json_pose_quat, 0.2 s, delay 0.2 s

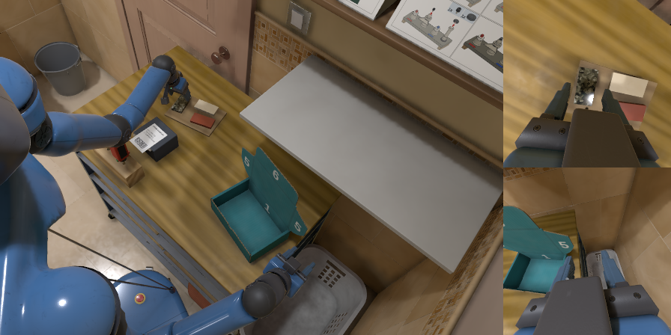R 550 -206 235, 78 25 -57, 31 -95 0, 52. L 549 617 73, 26 20 -94, 62 -79 0, 61. Base. Camera 212 -401 1241, 31 43 -85, 87 -49 7
{"right": {"position": [0.550, -0.206, 0.235], "rotation": [0.072, -0.876, -0.137, -0.457], "gripper": 0.052}, "left": {"position": [0.549, 0.617, 0.073], "rotation": [0.054, -0.932, -0.323, -0.157], "gripper": 0.061}, "base": [0.000, 0.000, 0.000]}

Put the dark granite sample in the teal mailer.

{"left": {"position": [0.551, 0.617, 0.029], "rotation": [0.046, -0.936, -0.325, -0.131], "gripper": 0.037}}
